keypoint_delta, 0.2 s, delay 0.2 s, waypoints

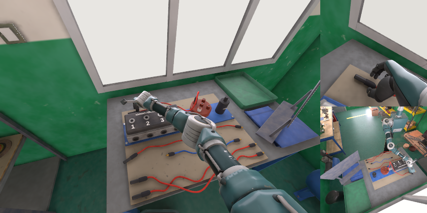R -160 639 549, -20 98 -3, -25 -2 97, 31, tips 15 23 124, 24 69 125, 7 70 125, -10 41 66, -21 39 59. Base. Camera 681, 0 74 67, 100 0 0

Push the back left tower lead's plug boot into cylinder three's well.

R500516500501500496499500504t500500500r500500499l500500500 B500500500
